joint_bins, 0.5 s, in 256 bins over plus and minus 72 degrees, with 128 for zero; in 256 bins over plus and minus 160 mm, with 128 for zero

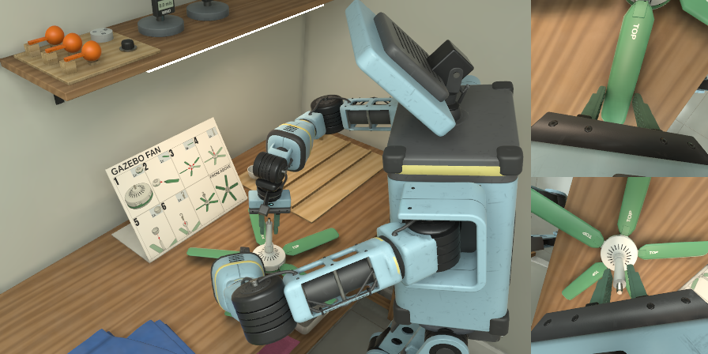R joints 85 19 -89 97 -106 88 -32, 419 -37 133, 1 -1 -100, 93 36 1, 27. L joints 88 41 -113 99 -102 42 -35, 440 156 27, 11 -33 -94, -99 8 -14, 48. Torso joints 505. Base. Camera 81 1058 1098, 25 -79 -57, -95 -31 0

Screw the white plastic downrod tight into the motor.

134 128 121 128 133 122 23 62 128 128 128 128 128 128 128 112 128 128 128 128
